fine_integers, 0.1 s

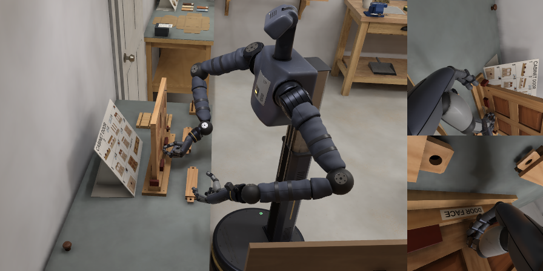R 515 -139 85, 98 -21 -3, 13 69 -71, 0, tips 16 37 124, 24 53 125, 6 51 125, -10 43 56, -22 42 51. L 433 270 212, 33 -94 4, -65 -20 74, 67, tips 15 -6 124, 24 -88 126, 6 -88 126, -10 -40 66, -22 -39 59. Base. Camera 759 1440 1268, -22 -80 -56, -97 23 5
51471,-13874,8542,-4697,15924,-7724,0,1592,3745,12391,2394,5265,12537,645,5097,12487,-1008,4315,5570,-2186,4164,5099,43334,26970,21231,15625,-3219,8536,6679,1513,-602,12427,2405,-8772,12558,596,-8789,12567,-971,-4021,6561,-2162,-3904,5906,0,0,0

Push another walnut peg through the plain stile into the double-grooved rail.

51656,-13972,8524,-4688,15922,-7739,0,1541,3892,12292,2347,5564,12485,643,5547,12438,-1008,4165,5970,-2186,4064,5299,43395,26952,21190,15627,-3217,8533,6688,1511,-589,12427,2409,-8774,12556,597,-8773,12565,-975,-4050,6555,-2104,-3888,5821,7,-3,-2
